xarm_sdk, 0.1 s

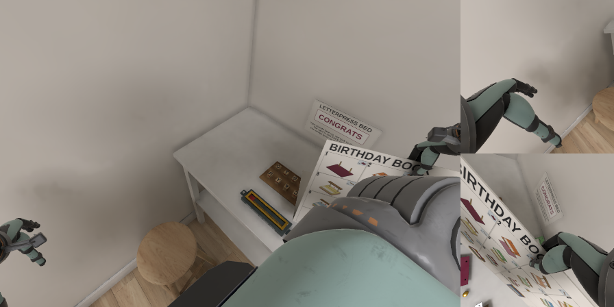R -12 -559 1134, -21 33 -92, 48 -78 -39, 0, tips 13 39 103, 17 50 104, 3 50 105. L 453 186 1041, 0 0 -100, -100 0 0, 81, tips 13 10 103, 18 -89 104, 3 -90 105. Base. Head -40 49. Camera 54 -52 1532, 50 -42 -76, -64 -77 0
right.set_servo_cartesian([-12.0, -559.0, 1134.4, -156.9, 0.1, 31.6])
right.set_gripper_position(0)
right.move_thumb(12.6, 39.5, 102.9)
right.move_index(16.9, 50.0, 104.4)
right.move_middle(3.1, 50.4, 105.0)
left.set_servo_cartesian([452.7, 185.7, 1041.0, 179.9, 0.1, -90.0])
left.set_gripper_position(850)
left.move_thumb(12.7, 10.3, 103.3)
left.move_index(17.8, -89.0, 104.3)
left.move_middle(3.4, -89.5, 105.3)
base.move(0.0, 0.0, 0.0)
head.move(-40.0, 48.7)

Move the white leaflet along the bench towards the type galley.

right.set_servo_cartesian([28.8, -556.2, 1136.4, -157.2, 0.0, 35.6])
right.move_thumb(14.0, 55.4, 95.0)
right.move_index(16.7, 38.4, 99.8)
right.move_middle(3.4, 45.3, 103.1)
left.set_servo_cartesian([452.9, 185.7, 1041.0, 179.9, 0.0, -90.0])
base.move(0.2, -0.1, 0.0)
head.move(-39.9, 48.7)
